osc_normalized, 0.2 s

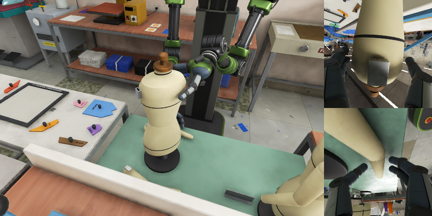R 574 -49 24, 8 46 -89, -98 17 0, 47, tips 0 -32 145, 12 32 146, -12 32 146. L 714 -55 387, 67 -68 -31, 71 70 0, 126, tips 0 72 145, 12 -71 147, -12 -72 147. Base. Camera 1229 81 742, -72 -24 -65, -31 95 1

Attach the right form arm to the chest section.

[0.000, 0.000, 0.000, 0.000, 0.000, 0.000, 0.24, 0.000, 0.000, 0.000, 0.000, 0.000, 0.000, 0.000, 0.000, 0.000, -0.002, 0.000, 0.001, 0.000, 0.000, 0.000, -1.00, 0.000, 0.001, 0.007, 0.000, 0.000, 0.000, 0.000, 0.000, 0.000, 0.000, 0.000, 0.000]
